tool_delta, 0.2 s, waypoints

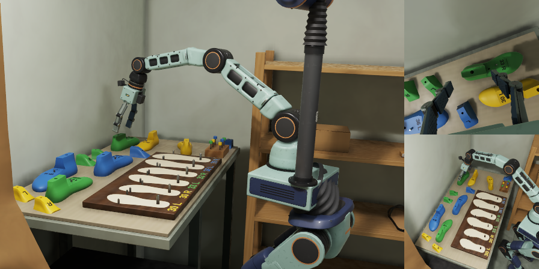R -327 388 1852, -31 94 12, 34 0 94, 97. Base. Camera 507, 1 22 98, 100 -3 0

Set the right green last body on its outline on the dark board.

R503502501500501500500 B500500500
